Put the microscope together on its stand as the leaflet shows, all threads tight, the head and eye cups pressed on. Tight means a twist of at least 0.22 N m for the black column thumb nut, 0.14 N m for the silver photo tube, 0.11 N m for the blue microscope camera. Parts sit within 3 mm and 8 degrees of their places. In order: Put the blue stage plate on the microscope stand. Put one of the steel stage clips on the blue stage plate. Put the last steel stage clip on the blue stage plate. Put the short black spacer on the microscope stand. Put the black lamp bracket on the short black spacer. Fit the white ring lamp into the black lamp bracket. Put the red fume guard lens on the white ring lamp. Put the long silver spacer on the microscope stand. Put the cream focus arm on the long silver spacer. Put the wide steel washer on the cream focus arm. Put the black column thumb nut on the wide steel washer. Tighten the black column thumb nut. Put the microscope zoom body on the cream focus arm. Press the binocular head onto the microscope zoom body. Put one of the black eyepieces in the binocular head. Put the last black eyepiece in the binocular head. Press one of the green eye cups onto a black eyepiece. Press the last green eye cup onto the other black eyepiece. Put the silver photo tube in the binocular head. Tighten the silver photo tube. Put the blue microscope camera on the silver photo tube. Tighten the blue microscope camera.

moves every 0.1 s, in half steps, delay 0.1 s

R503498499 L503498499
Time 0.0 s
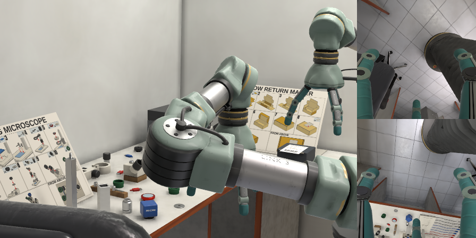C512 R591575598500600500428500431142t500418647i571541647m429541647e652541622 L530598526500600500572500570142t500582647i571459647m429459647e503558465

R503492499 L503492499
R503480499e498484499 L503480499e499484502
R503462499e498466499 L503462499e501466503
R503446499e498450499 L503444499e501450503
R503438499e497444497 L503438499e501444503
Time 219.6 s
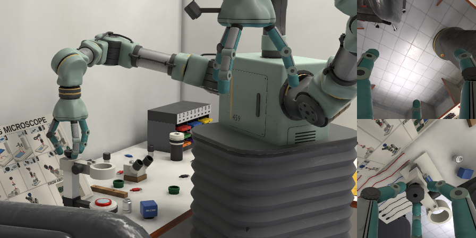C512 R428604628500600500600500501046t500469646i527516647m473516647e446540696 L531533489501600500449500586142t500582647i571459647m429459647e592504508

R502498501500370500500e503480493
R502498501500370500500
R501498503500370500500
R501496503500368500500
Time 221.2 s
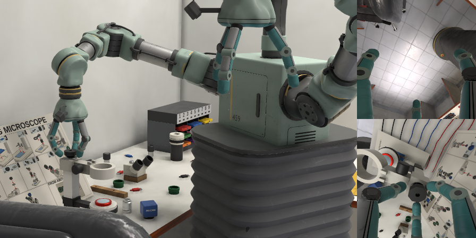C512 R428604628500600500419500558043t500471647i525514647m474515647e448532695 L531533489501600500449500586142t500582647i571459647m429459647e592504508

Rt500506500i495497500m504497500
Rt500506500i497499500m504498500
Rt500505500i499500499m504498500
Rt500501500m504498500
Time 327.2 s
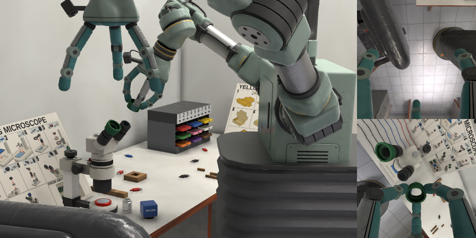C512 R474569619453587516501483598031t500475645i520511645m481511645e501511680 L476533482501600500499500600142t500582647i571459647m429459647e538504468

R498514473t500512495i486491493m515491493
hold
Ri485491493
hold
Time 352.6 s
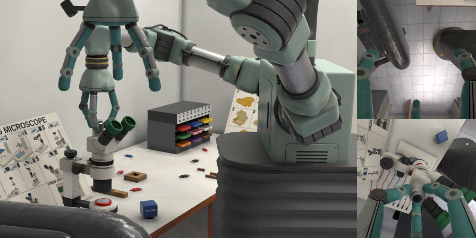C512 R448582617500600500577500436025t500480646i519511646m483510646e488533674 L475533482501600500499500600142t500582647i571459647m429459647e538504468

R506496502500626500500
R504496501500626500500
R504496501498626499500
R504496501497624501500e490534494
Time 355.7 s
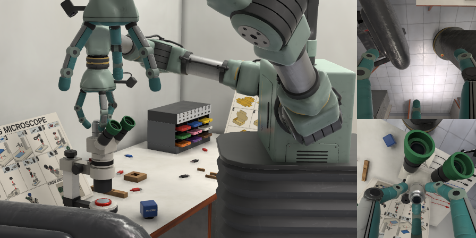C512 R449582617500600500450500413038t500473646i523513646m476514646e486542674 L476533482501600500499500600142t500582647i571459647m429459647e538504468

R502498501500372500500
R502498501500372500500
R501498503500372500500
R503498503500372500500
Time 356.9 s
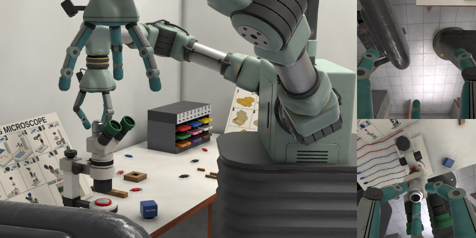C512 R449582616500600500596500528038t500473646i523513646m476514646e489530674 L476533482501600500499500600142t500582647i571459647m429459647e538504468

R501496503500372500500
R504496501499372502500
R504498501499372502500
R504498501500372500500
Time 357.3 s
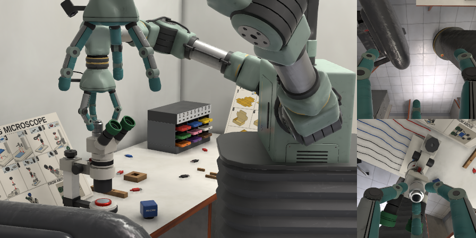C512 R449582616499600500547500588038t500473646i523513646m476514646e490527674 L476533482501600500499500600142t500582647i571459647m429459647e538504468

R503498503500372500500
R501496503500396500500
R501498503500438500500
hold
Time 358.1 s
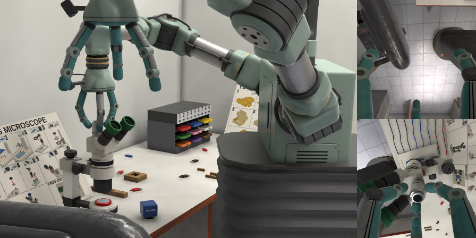C512 R449582616500600500473500596035t500475646i522513646m478513647e491524673 L476533482501600500499500600142t500582647i571459647m429459647e538504468

Rt500504500i501500500m504497500
Rt500504500i501500500m504497500
Rt500504500m504497500
Rt500505500m504498500
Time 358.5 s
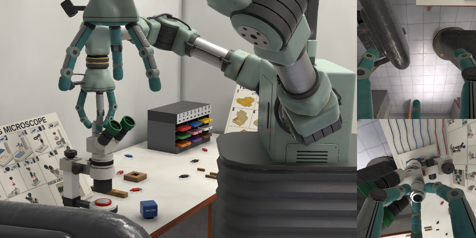C512 R449582616500600500473500596028t500480647i522512647m482510647e491524673 L476533482501600500499500600142t500582647i571459647m429459647e538504468

Rt500502499i496498498m504498498
Rt500505498i491495497m508496496
Rt500506497i490494496m508495495
R501498503499524502500i491495497
R501498503499566502500i492496497
R501498503499604502500
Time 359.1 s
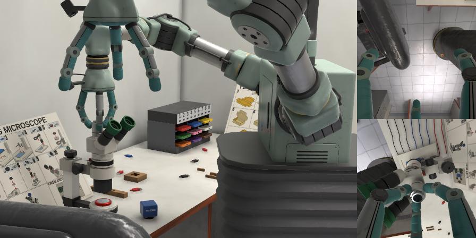C512 R449582616500600500480500598025t500481646i520511646m483509646e491524673 L476533482501600500499500600142t500582647i571459647m429459647e538504468

R503496503500622500500
R503496503498626499500
R503498503498628499500e492522499
R503498503500630500500t500507496i491496496m509495496
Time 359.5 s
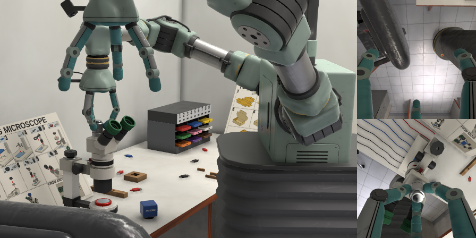C512 R448582616499600500551500586025t500480647i520511646m483509646e490526674 L475533482501600500499500600142t500582647i571459647m429459647e538504468

R505498504500630500500t500508496i490496496m510494495
R505496504500628500500t500510496i489495496m511494495
R505496504498628499500
R503498503498628499500
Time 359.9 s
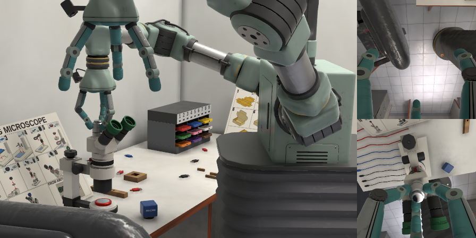C512 R448582616499600500597501523025t500480646i520510646m483509646e490529674 L475533482501600500499500600142t500582647i571459647m429459647e538504468

R504498501498630499500t500509496
R504498501500628500500
R506498502500628500500
R506498502500628500500e490526494
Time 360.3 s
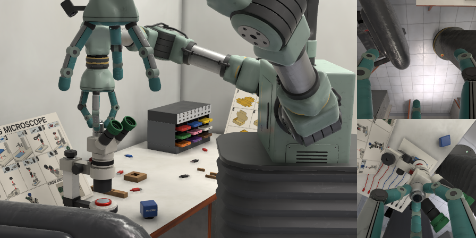C512 R448582616499600500585501447025t500481646i520511646m483509646e489532674 L476533482501600500499500600142t500582647i571459647m429459647e538504468

R504498501498628499500
R504498501498628499500
R504498501498628499500
R506498502500628500500
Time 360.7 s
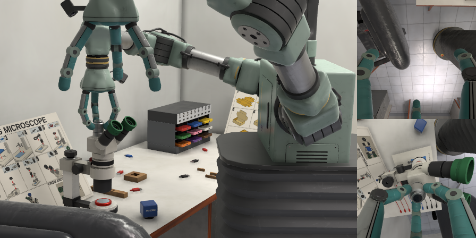C512 R448582617499600500521500402025t500481646i520511646m483509646e487536674 L475533482501600500499500600142t500582647i571459647m429459647e538504468

R506498502500628500500
R504498500498628499500
R504498500498628499500
R504498500498606499500
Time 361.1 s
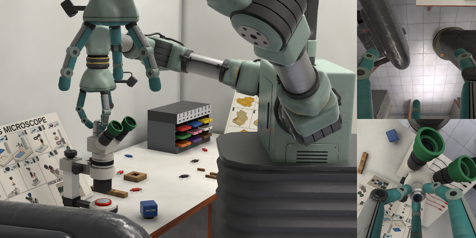C512 R448582617499600500445500416025t500481646i520511646m483509646e486540674 L476533482501600500499500600142t500582647i571459647m429459647e538504468

R504498501500562500500
R504498501500524500500
hold
hold
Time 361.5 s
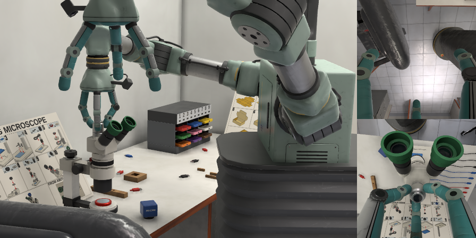C512 R449582617500600500418500442025t500481646i520511646m483509646e486543674 L476533482501600500499500600142t500582647i571459647m429459647e538504468

hold
R503498499t500504498i494497497m506497497
Rt500500499i499500500m501500500
Rt500498500i501501500m499501500
Rt500497500i503501500m498501500
Rt500497500i504502500m497502500
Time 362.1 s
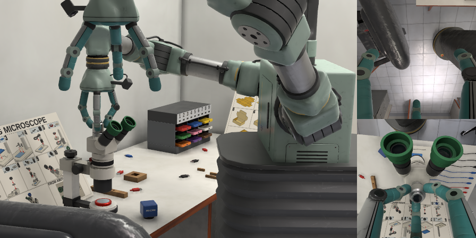C512 R448582616500600500418500442027t500479646i520512647m481510647e486543673 L476533482501600500499500600142t500582647i571459647m429459647e538504468

Rt500497500
Ri501501500m499502499
hold
R501498503500476500500t500499500m500501499
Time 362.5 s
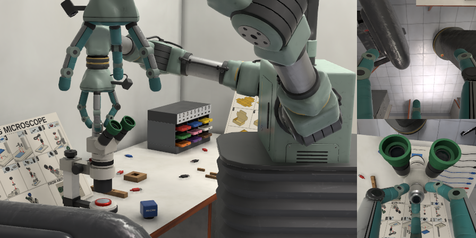C512 R449582616500600500418500442035t500476646i524513647m478511647e486543673 L476533482501600500499500600142t500582647i571459647m429459647e538504468

R503498503500434500500
R503498503500396500500t500499500
R503498503500378500500t500498500m499501501e504484501
R501498503500374500500
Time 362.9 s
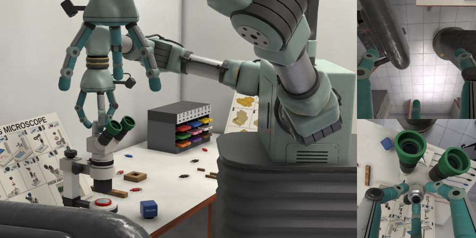C512 R449582616500600500441500419036t500475646i523513646m478512646e486541674 L476533482501600500499500600142t500582647i571459647m429459647e538504468

R501498503500372500500
R501498503499372502500
R501496503499372502500
R504498501500372500500
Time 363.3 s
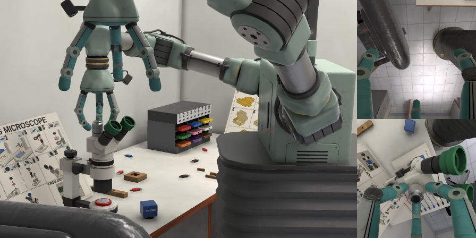C512 R448582616500600500516500401038t500473646i523513646m477513647e487537674 L476533482501600500499500600142t500582647i571459647m429459647e538504468

R504498501502372501500
R504498501502372501500
R502496501500372500500
R502496501500372500500
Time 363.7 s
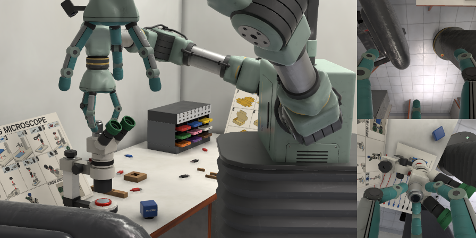C512 R448583616499600500582501442038t500473646i523513646m477513647e488533674 L476533482501600500499500600142t500582647i571459647m429459647e538504468

R503498503500372500500
R503498503500372500500
R503498503500372500500
R504498501500374500500
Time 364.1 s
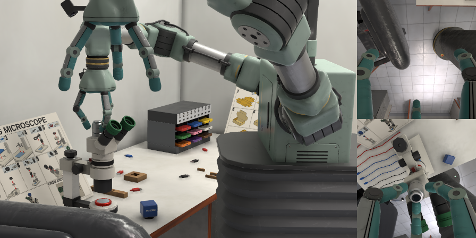C512 R449583616500600500598500518038t500473646i523513646m477513647e489529674 L476533482501600500499500600142t500582647i571459647m429459647e538504468

R504498501500374500500
R501498503499372502500
R501496503499372502500e500496496
R503498503500372500500
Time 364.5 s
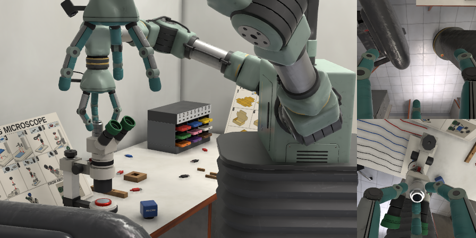C512 R449582616500600500557500582038t500473646i523513646m477513647e490526674 L476533482501600500499500600142t500582647i571459647m429459647e538504468

R503498503500372500500
R503498503500396500500
R501496503500438500500
hold
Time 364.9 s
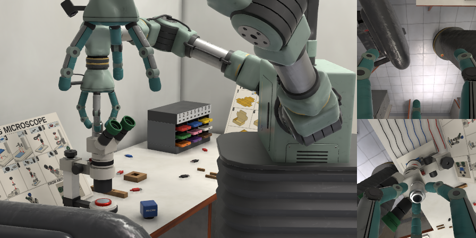C512 R449583616500600500484500599038t500473646i523513646m477513647e491525674 L476533482501600500499500600142t500582647i571459647m429459647e538504468

hold
Rt500504501i496498500m505498500
hold
Rt500504500i496498500m505497500
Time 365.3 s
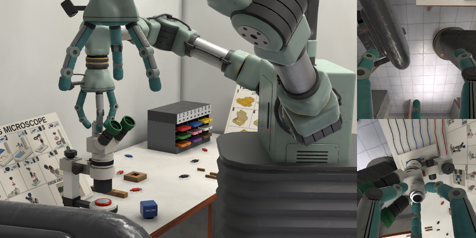C512 R448582616500600500474500596036t500474646i523513646m477513647e491525673 L476533482501600500499500600142t500582647i571459647m429459647e538504468

Rt500506500i496498500m505497500
Rt500506500i496498500m505497500
Rt500505500i500500499m501500500
Rt500502498i496498498m504497497
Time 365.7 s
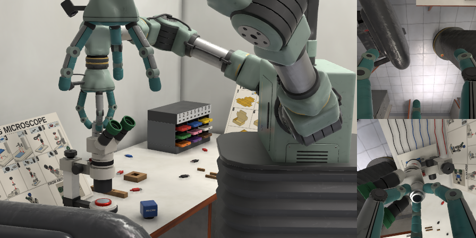C512 R448582616500600500474500597026t500480647i519511647m482511647e491525673 L476533482501600500499500600142t500582647i571459647m429459647e538504468

Rt500506497i491495496m509494495
Rt500509495i486492494m514492493
hold
R504498501499522502500
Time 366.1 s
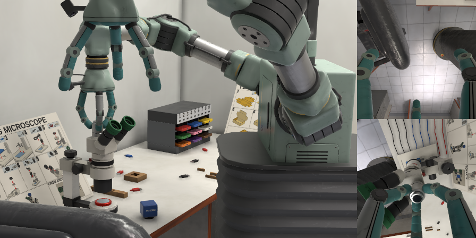C512 R448582616500600500474500597024t500481646i518510646m483510646e491525673 L476533482501600500499500600142t500582647i571459647m429459647e538504468

R504498501499564502500t500509496
R504498501500602500500
R504498501500622500500
R504498501500626500500
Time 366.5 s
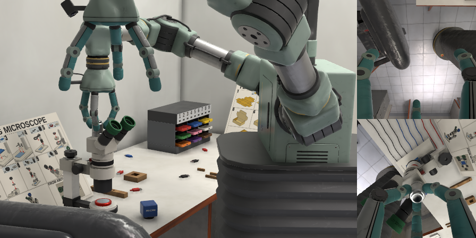C512 R448583616499600500515500599024t500481646i519510646m484510646e491526674 L476533482501600500499500600142t500582647i571459647m429459647e538504468

R504498501500628500500
R504498501498628499500
R504498501498628499500
R504498501497628501500i486495494m511492494
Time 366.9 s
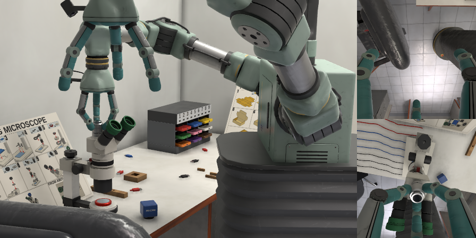C512 R448583616500600500581500559024t500481646i519510646m484510646e490527674 L475533482501600500499500600142t500582647i571459647m429459647e538504468

R504498501500628500500e492524499
R504498501500628500500
R504498501500626500500
R504498501500626500500
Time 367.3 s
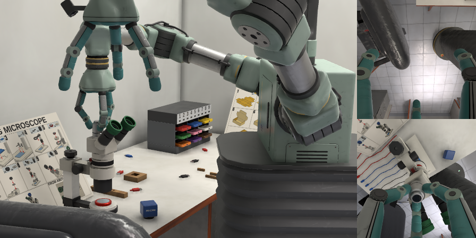C512 R448583616499600500599501484024t500480646i519510646m484509646e489531674 L476533482501600500499500600142t500582647i571459647m429459647e538504468

R506496502498626499500
R504498501498628499500
R504498501498628499500
R504498501500628500500
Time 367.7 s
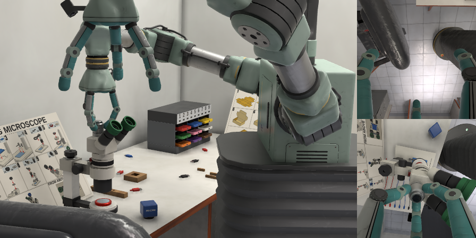C512 R448582616500600500559500419024t500480646i518510646m483509646e488534674 L476533482501600500499500600142t500582647i571459647m429459647e538504468

R504498501500626500500
R504496501500626500500
R504496501498628499500e491530494
R504496501497628501500
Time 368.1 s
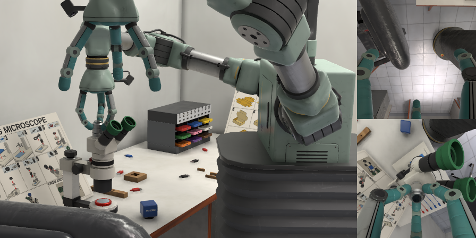C512 R448582616500600500484500401024t500480646i518510646m483509646e487537674 L476533482501600500499500600142t500582647i571459647m429459647e538504468

R504498501499628502500
R504498501500604500500
R504496500500562500500
hold
